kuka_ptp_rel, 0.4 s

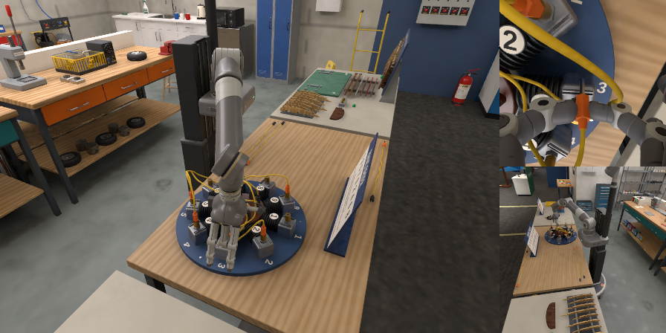R joints 66 65 -4 54 -19 72 -2, 321 -681 947, -4 -1 -100, 5 -100 1, 8, tips 0 -17 157, 30 96 176, 0 14 160, -30 96 176. Torso joints 869. Base. Camera 572 -1274 1644, -25 79 -56, 96 29 0

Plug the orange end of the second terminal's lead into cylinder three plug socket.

PTP_REL {A1 -7.57, A2 2.86, A3 -9.45, A4 -8.20, A5 -10.58, A6 15.53, A7 3.63}
GRIP(0.0)
SET_index({index_x 0.0, index_y -1.1, index_z 0.6})
